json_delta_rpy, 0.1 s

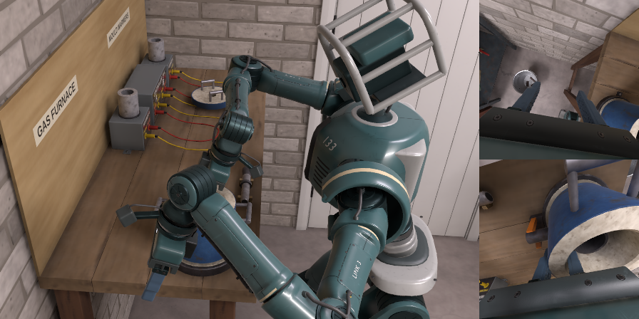R 401 86 120, 35 4 -93, -10 100 0, 25. L 420 435 204, 35 7 -93, 17 -99 -1, 71. Base. Camera 191 1064 887, 11 -83 -55, -99 -15 3

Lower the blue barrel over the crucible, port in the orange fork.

{"right": {"position": {"x": -0.3, "y": 0.7, "z": -3.8}, "grip": 0.00}}
